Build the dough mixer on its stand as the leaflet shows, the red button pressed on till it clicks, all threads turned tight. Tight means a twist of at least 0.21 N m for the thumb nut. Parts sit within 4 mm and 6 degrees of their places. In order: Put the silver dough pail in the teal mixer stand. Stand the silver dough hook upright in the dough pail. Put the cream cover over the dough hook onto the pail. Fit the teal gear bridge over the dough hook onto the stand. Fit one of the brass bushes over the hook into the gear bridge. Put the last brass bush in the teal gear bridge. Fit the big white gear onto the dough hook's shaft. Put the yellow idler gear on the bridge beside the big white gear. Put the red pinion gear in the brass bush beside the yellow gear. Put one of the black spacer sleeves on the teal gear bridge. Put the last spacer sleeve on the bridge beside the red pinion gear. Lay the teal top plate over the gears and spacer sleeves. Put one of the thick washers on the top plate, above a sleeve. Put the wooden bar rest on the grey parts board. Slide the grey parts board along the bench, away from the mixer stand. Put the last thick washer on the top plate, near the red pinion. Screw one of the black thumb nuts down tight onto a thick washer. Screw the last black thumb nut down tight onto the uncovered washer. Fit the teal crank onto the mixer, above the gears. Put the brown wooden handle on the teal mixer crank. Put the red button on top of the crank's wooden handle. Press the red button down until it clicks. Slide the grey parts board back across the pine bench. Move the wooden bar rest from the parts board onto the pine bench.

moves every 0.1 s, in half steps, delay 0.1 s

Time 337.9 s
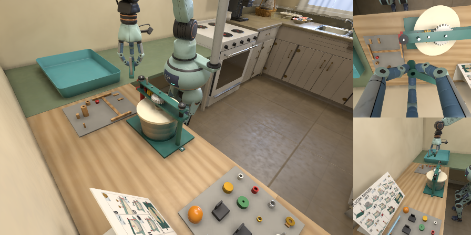C540 R458580431499600499524499403015t500486645i513508646m486509646e494489506

R548484514500426498500t500517490m528487480
R540502510502434498500
R530524506500446500500
R516538504500466500500
R506538504t500516491i471486479
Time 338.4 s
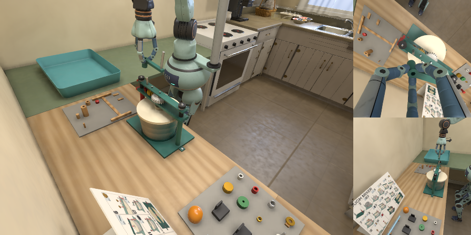C540 R470579435499600499577500436015t500486644i514508646m486509646e499486511

R502528502
R500512500
hold
hold
hold
